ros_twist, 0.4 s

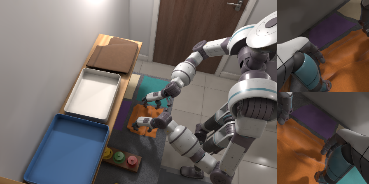R 486 -31 46, 2 0 -100, 100 0 2, 57, tips 22 19 153, 30 96 155, 6 96 155. L 505 160 48, 2 0 -100, -100 6 -2, 56, tips 22 -17 153, 30 -93 154, 6 -94 154. Base. Camera 420 898 1522, 10 -57 -82, -97 -23 4

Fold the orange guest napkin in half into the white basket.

right_twist: {linear: {x: 0.001, y: 0.001, z: -0.033}, angular: {x: 0.00, y: 0.00, z: -0.02}}
right_gripper: {position: 0.056}
right_thumb: {thumb_x: 0.000, thumb_y: 0.001, thumb_z: 0.000}
right_index: {index_x: 0.000, index_y: 0.006, index_z: 0.000}
right_middle: {middle_x: 0.000, middle_y: 0.002, middle_z: 0.000}
left_twist: {linear: {x: 0.001, y: 0.001, z: -0.037}, angular: {x: 0.00, y: 0.00, z: 0.00}}
left_gripper: {position: 0.049}
left_thumb: {thumb_x: 0.000, thumb_y: -0.010, thumb_z: 0.001}
left_index: {index_x: 0.000, index_y: 0.000, index_z: -0.001}
left_middle: {middle_x: 0.000, middle_y: -0.001, middle_z: 0.000}
cmd_vel: {linear: {x: 0.000, y: 0.000}, angular: {z: 0.000}}
